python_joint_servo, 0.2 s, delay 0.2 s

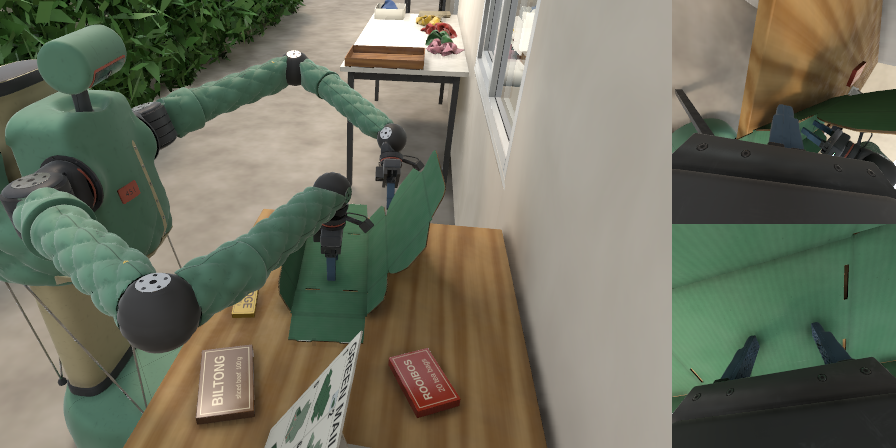R joints 96 39 -95 113 -87 86 -112, 696 -88 15, 0 0 -100, 9 -100 0, 74. L joints 107 51 -115 100 140 -45 29, 817 168 52, 7 -74 -67, 7 -67 74, 0. Torso joints 462. Base. Camera 869 -1055 753, -14 83 -53, 99 17 0
right.servo_j([1.677, 0.688, -1.666, 1.975, -1.516, 1.507, -1.955])
right.gripper.move(0.074)
left.servo_j([1.864, 0.890, -1.999, 1.738, 2.443, -0.780, 0.514])
left.gripper.move(0.000)
torso.move(0.462)
base.move(0.000, 0.000, 0.000)

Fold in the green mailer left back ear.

right.servo_j([1.669, 0.690, -1.673, 1.978, -1.529, 1.498, -1.954])
left.servo_j([1.982, 0.896, -2.105, 1.869, 2.327, -0.665, 0.669])
